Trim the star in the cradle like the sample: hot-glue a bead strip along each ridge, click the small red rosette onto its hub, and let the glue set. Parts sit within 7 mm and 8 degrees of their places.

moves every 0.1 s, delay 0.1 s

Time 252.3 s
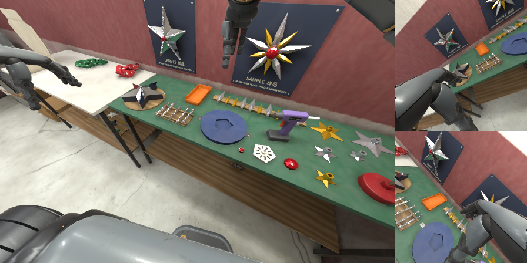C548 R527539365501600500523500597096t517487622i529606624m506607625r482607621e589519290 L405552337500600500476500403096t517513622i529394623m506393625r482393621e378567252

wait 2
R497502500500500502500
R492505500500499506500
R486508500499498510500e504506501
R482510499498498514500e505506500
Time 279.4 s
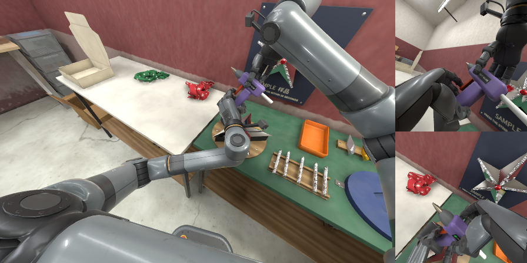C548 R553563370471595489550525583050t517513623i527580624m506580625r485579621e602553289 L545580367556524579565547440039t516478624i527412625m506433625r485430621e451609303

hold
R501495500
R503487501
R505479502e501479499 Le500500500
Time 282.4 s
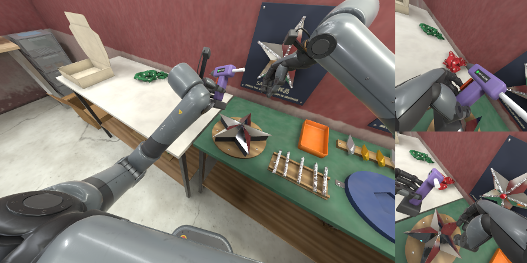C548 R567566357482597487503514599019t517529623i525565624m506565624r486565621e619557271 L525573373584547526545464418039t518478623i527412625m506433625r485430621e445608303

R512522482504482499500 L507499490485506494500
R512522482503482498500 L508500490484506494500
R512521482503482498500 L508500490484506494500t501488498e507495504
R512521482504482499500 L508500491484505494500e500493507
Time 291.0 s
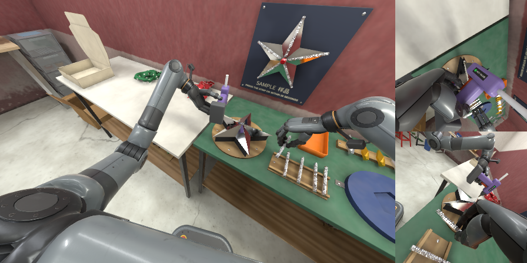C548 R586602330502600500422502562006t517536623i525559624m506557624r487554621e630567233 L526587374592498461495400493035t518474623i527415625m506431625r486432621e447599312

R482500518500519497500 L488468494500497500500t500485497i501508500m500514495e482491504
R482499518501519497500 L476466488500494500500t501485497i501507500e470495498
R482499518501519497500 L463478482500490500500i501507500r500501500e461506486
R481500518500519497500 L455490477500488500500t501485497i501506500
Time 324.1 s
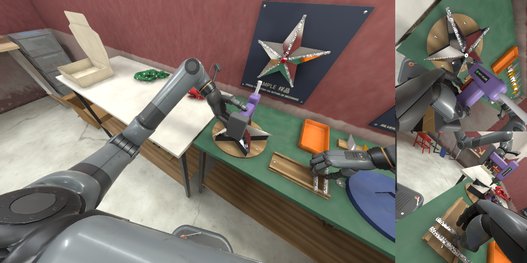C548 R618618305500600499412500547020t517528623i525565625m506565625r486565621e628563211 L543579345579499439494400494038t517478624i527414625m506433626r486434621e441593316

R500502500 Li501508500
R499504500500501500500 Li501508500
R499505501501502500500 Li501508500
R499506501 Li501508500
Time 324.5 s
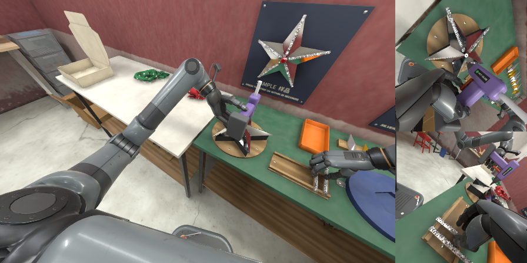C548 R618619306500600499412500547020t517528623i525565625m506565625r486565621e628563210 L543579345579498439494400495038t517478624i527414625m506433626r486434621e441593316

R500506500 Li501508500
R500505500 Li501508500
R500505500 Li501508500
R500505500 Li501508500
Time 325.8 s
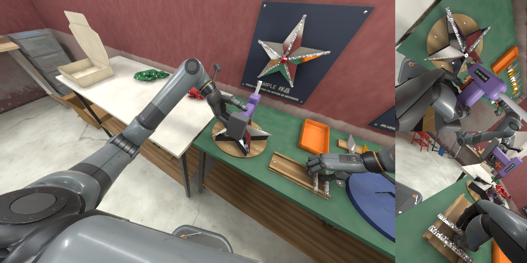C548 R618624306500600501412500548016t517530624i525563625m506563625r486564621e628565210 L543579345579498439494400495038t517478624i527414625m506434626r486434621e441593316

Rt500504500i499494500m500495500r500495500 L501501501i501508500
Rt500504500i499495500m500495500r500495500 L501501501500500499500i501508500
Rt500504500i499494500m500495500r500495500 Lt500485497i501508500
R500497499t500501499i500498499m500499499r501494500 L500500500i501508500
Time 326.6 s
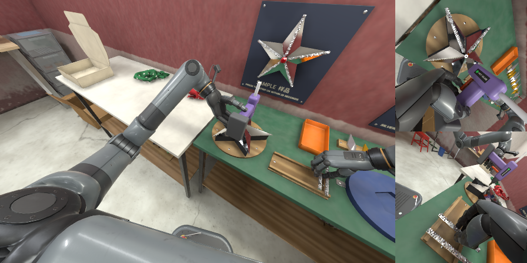C548 R618618306500600500412500548006t517534623i524557625m506556624r487554622e628564210 L543580345579498439493400495038t517478624i527414625m506434626r486434621e441593316

R500477500i499490496m500496499e501489499 L500500500i501508500
R500486499 Li501508500
R500494500t501515495 Li501508500
R500498500r500496498 Li501508500
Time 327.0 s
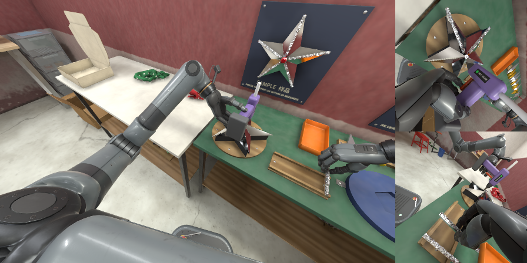C548 R618609306500600500412500548005t517535623i524557625m506556625r487553622e629560210 L543581345579498439493400495038t517478624i527414625m506434626r486434621e442593316

Li501508500
Li501508500
L499499499t503471491i500516499m500516493
Lt506454479i499527496m500521490r500501499
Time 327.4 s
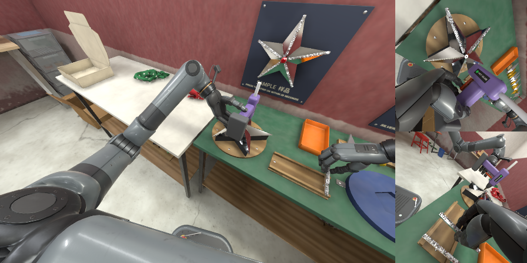C548 R618609306500600500412500548005t517535623i524557625m506555624r487553621e629559210 L543581345579498439493400495038t517478624i527414625m506434626r486434621e442593316

L499500495t508445470i498533494m500525488r500502499
L499501489i498530494m500526487r500504499
L499502485t507449471i499528494m500528486r501509497
L500503484i499528494
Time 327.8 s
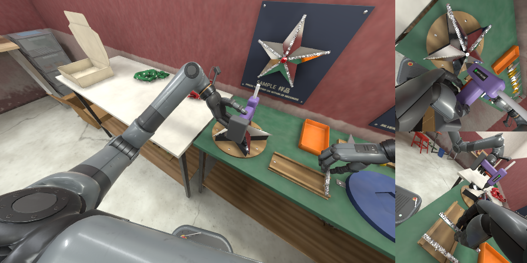C548 R618609306500600500412500548005t517535623i524557625m506555624r487553621e629559210 L543581341579498439493400495033t517474623i527418625m506432626r486433621e440595314

L500503484i499528494r500506498
L500503484
L500503484
L500503484
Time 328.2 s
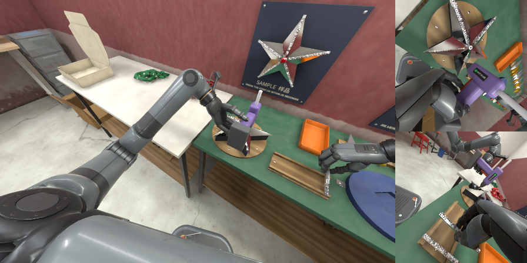C548 R618609306500600500412500548005t517535623i524557625m506555624r487553621e629560210 L543583336579498439493400495033t517474623i527418625m506432626r486434621e438597312

L500503484
L501503485
L501503485
L500503484
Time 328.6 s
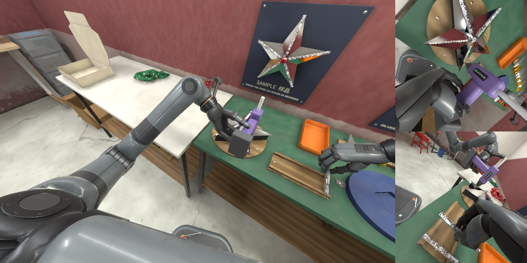C548 R618609306500600500412500548005t517535623i524557625m506555624r487553621e629560210 L543585329579498439493400495033t517474623i527418625m506432626r486434621e436600309

L500503484
L500503484
L500502484
L500503485501499500500
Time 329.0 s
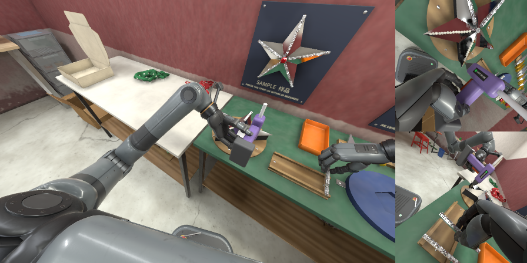C548 R618609306500600500412500548005t517535623i524557625m506555624r487553621e629559210 L543586322579498438493400495033t517474623i527418625m506432626r486434621e434603306

L500502489
L500501494500500500500
hold
hold
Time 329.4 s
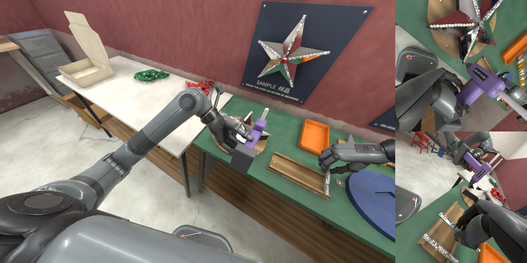C548 R618609306500600500412500548005t517535623i524557625m506555624r487553621e629560210 L543587318579498439493400494033t517474623i527418625m506432626r486434621e433604304

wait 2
Lt506451474i499526495m500526487
R499498500t500514496i499490497m500498499 Lt504457479i500522496m500524488r500505499
R498489501 Lt503463485i500517498m500522490r500504499
R495480503501499500500t500513496i499491497r500497499 L500497500t502470489i501513499m500521491r500503499
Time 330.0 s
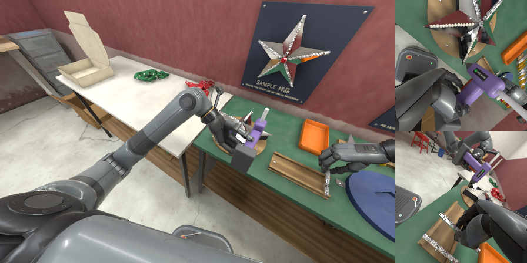C548 R618609306500600500412500548005t517535623i524557625m506556624r487553621e629559210 L543587318579498439493400494033t517474623i527418625m506432626r486434621e433604304

R483477509502495499500 L499489500t501477493i502508499m500519492r500502500
R470479516503491499500 L498480500t500481495i502506500m500517493
R461487522504489499500 L495471505t500482496i502507500m500516494r500501500
R458495524505488499500 L490467513t500483496i502508500m500515494r500500499
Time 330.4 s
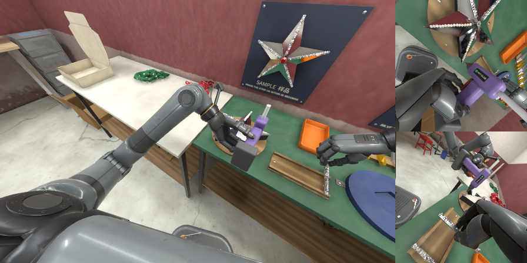C548 R611601310501600503409500542005t517534624i524557625m506556624r487553621e629557214 L543583319579498439493400494036t517476624i527415625m506432626r486433621e433603306

R457499525505487498500 L483476523t501483496i502508500m500514495r500499500
R456500525505487498500 L476488531t501483496i502508500
R455500525505488499500 L472496536t501484496i502507500m500513495r500501500
R455500524506488499500 L471499537500501500500i502507500e494493503
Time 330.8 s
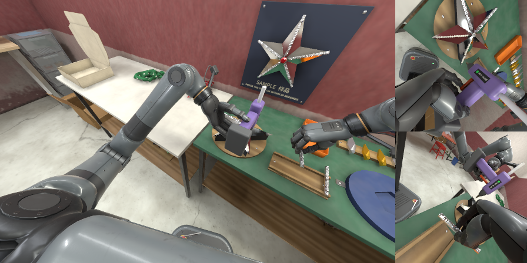C548 R593599321503600509403500525005t517534624i524557625m506556624r487553621e630562227 L536573328579499439494400494037t516477624i527414625m506433626r486433621e432597311

R456500524506488499500 L473500534i502507500
R457500524505487499500 L476500530t501485497i502508500
R457500524505487499500 L482500523i501508500
R458501523506488499500 L487499516i501507500e494491504
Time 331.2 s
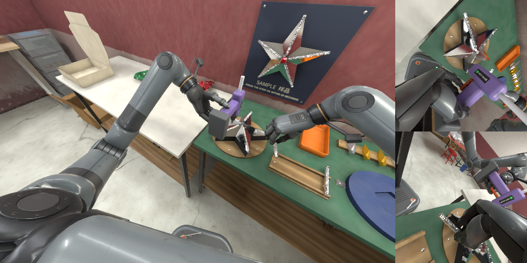C548 R574600332502599517400501506005t517534624i524557625m506556624r487553621e628570245 L525573342579499438494400494038t516478624i527414625m506433626r486433621e430594312

R463509519505490499500 L493499508t502485497i501507500e494493503
R470518514504492499500 Li501507500
R483522506503495500500 Li501507500
R495520501 Li501507500
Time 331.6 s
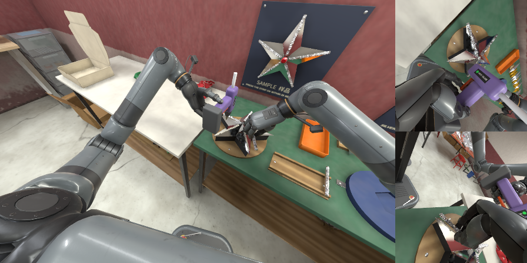C548 R558604340501597523400503491005t517534624i524557625m506556624r487553621e622576259 L522573347579498439494400494038t517478624i527414625m506433626r486434621e428591313

R500512498 Li501507500
R500504498500500500500 Li501507500
Li501507500
Li501507500
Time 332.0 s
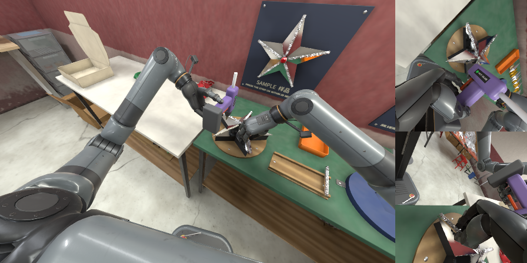C548 R557609341500597525401503489005t517534624i524557625m506556624r487553621e620578258 L522573347579499439494400494038t517478624i527414625m506433626r486434621e428591314

R500500500 Li501507500
R499502501 Li501507500
R498505501 Li501507500
R499506501501500499500 Li501507500
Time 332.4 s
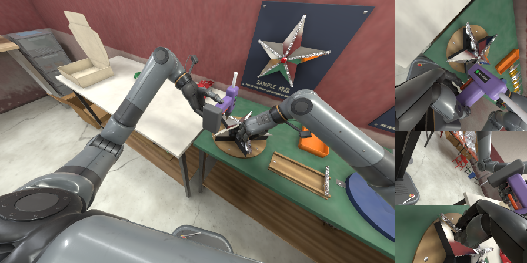C548 R556610341500597524401503489005t517534624i524557625m506556624r487553621e620579259 L522573347579499439494400494038t517478624i527414625m506433626r486434621e428591313

R500506501 Li501507500
R500505501500500500500 Li501507500
R500504501 Li501507500
Li501507500
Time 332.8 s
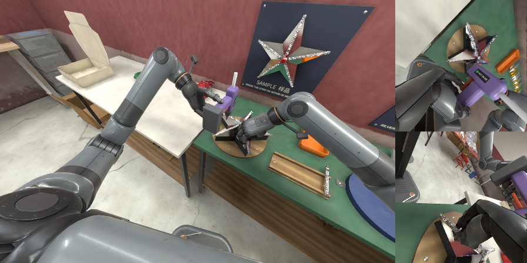C548 R556612342501597525401503489005t517534624i524556625m506555624r487553621e620579259 L522573347579499439494400494038t517478624i527414625m506433626r486434621e428591314

Ri500493497m500499500r500496498 Li501507500
Li501507500
Li501507500
Li501507500
Li501508500
Lt500485497i501508500
Li501507500
R501503500t501510497i500495498m500500501r500498499 Li501507500
R501501500t500503499i500498499m500500501r500499500 Lt501485497i501507500
R500498499t500499500i500501500m500501500r500501500 Li501507500
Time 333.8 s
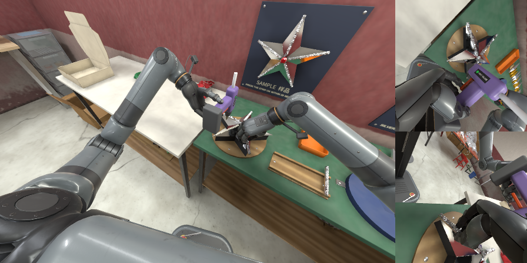C548 R556612342500597525401503489006t517534624i524557625m506556624r487553621e620579259 L522573347579499439494400494038t517478624i527414625m506433626r486434621e428591314

R500488497t500499500i500501500r500501500 Li501507500
R502477493500501500500t500498500i500502500m500502499r500502500 Li501507500
R512471485499504500500t500498500i500502500m500503500r500502500 Li501507500
R524472479497507501500t500495500i501506500m500507500r499507500 L502499499i501507500
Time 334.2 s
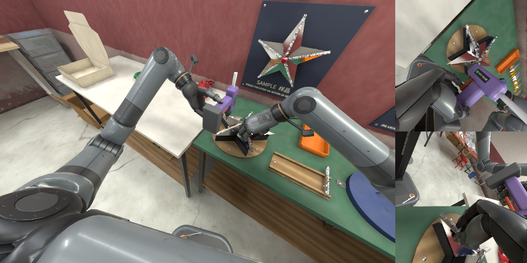C548 R557605339501597525401503490010t517532624i525559625m506557624r487554621e621578258 L522573347579499439494400494038t517478624i527414625m506433626r486434621e428591313

R537483476496510502500t500497500m500507500r499510500 L513499499500497500500i501508500
R544495475495512502500m500505500 L526499498500493500500i501508500
R547501475495513502500i500502500 L539499498499490500500i501507500
R547502475495513501500 L548499498499488500500i501507500
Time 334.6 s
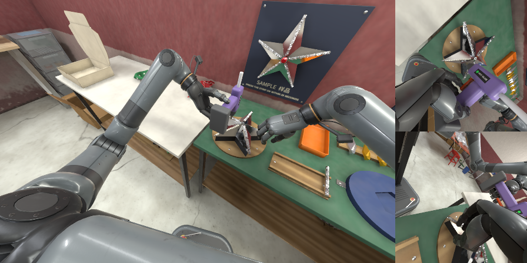C548 R573600329502598519400501506019t517529624i525564625m506564624r486564621e627571244 L529573347583498444494400494038t517478624i527414625m506433626r486434621e430591314

R547502475494512501500e508477456 L550502497500487500500i501507500
R547501475494513502500 L547506497500487500500i501508500
R547500475495513502500 L532513498500491500500i501508500
R547501475495513501500 L516516499500495500500i501507500
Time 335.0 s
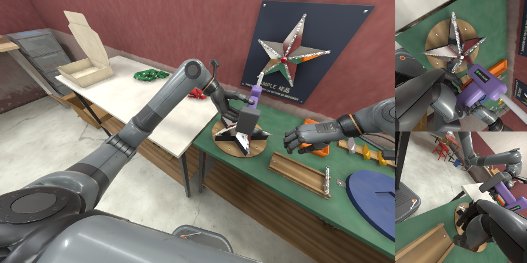C548 R593600318502599511403499525020t517528624i525565625m506564624r486565621e630562225 L549575346591498459495400493038t517478624i527414625m506434626r486434621e439593316

R547501475495513501500 L505512500i501507500
R546502475494513501500 Li501507500
R546507475494512501500 Li501508500
R543514476495511501500 L500499499i501508500
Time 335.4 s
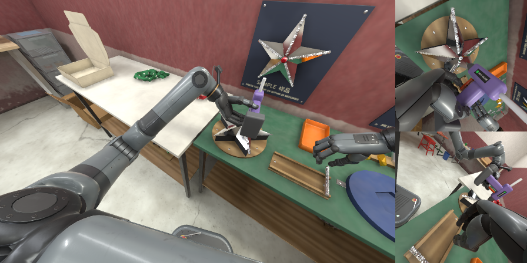C548 R613601307501600504410499543020t517528624i525565625m506564624r486565621e629557211 L552579347592498461495400493038t517478624i527414625m506433626r486434621e440595315

R531527483496508501500e496509487 Li501507500
R517538490498505500500e497509493 Li501507500
R506536496e498509497 Li501507500
R501527499e499507500 Li501508500
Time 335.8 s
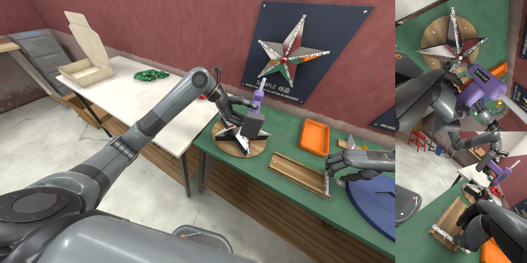C548 R624615301500600500415500552020t517528624i525565625m506564624r486565621e627563205 L552579347592498461495400493038t517478624i527414625m506433626r486434621e440595314

R500514500 Li501508500
Li501507500
Li501507500
Li501507500
Li501508500
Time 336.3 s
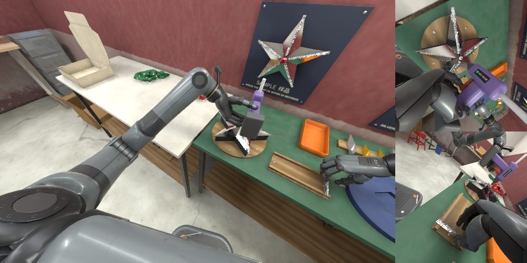C548 R624619301500600500415500552020t517528624i525565625m506564624r486565621e627564206 L552579347592498461495400493038t517478624i527414625m506433626r486434621e440595314

Li501508500
R500501499 Li501507500
R500503499 Li501507500
R501505499 Li501507500
R501505499499499501500 Li501508500
R501505499 Li501508500
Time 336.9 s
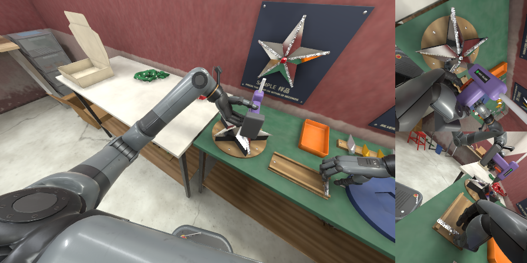C548 R625620301500600500415500552020t517528624i525565625m506564624r486565621e627564205 L552579347592498461495400493038t517478624i527414625m506433626r486434621e440595314

R500506499500500500500 Li501507500
R500506499 Li501507500
R499505499 Li501507500
R500505500 Li501508500
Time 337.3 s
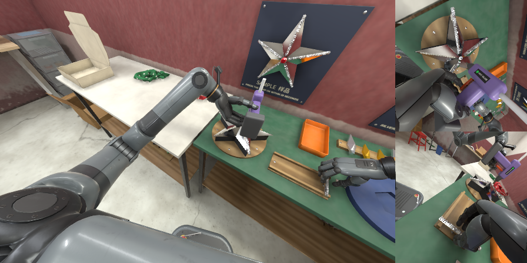C548 R625622300500600499414500552020t517528624i525565625m506564624r486565621e627565206 L552579347592498461495400493038t517478624i527414625m506433626r486434621e440595314

R500505500 Li501508500
R500504500 Li501507500
Rr500501500 Li501507500
Lt502485497i501507500
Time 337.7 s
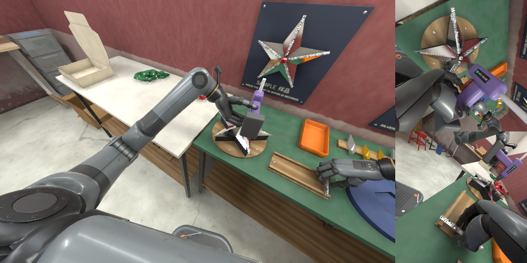C548 R625624301500600500414500551020t517528624i525565625m506564624r486564621e627566206 L552579347592498461495400493038t517478624i527414625m506434626r486434621e440595314

Li501508500
Rt500502500i500498500m500499501r500500501 Li501508500
Rt500506500i500495500m500496501r500496500 L500500500i501508500
Li501507500m500512496
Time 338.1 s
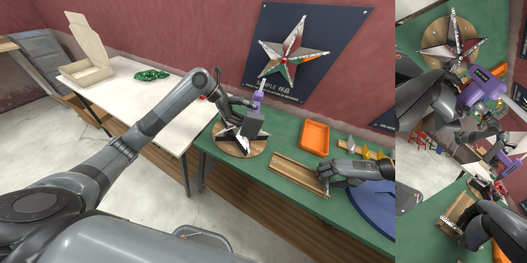C548 R625624301500600500414500551018t517529624i525564625m506564625r486564621e627566206 L552579347592498461495400493038t517478624i527414625m506434625r486434621e440595314

Rt500505500i500495500m500494500r500495500 L501501500t501485497i501507500
Rt500505500i500495500m500494500r500496500 L501501500i501507500
Rt500505500i500495500m500494500r500496500 L501501500i501508500
R501501499t500502499i500499499m500498499r500495500 L500501500i501508500
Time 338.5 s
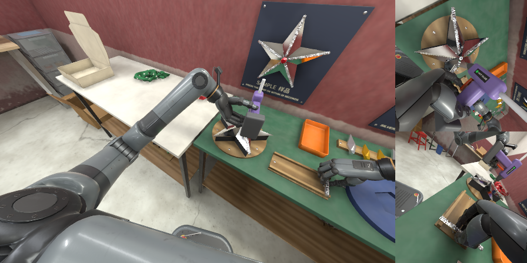C548 R625624301500600500414500551008t517534624i525559625m506559625r486560621e627566206 L552580347592498461495400493038t517478624i527414625m506434626r486434621e440595314

R501494499t501508497i500496498m500498498r501494500 Li501507500
R500485499t502514495i499493497m500497497r500496501 L500500499t500485497i501507500
R500476500t502517494i499491497m500496498r500497499 L500500499501500499500i501507500
R500470500r500497499 Li501508500
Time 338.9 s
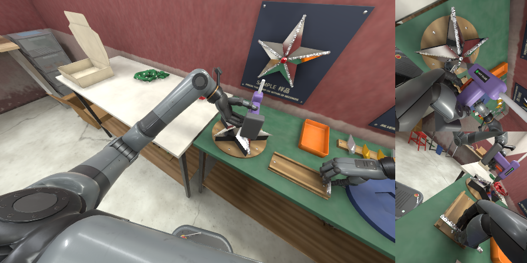C548 R625621300500600499414500552006t517535623i525558624m506557625r487555621e627565206 L552581347592498461495400493038t517478624i527414625m506434626r486434621e440595314

R499472499e501489498 L500500500i501508500
R499480499r500498499 L500500500i501507500
R500489500 Li501507500
Li501507500
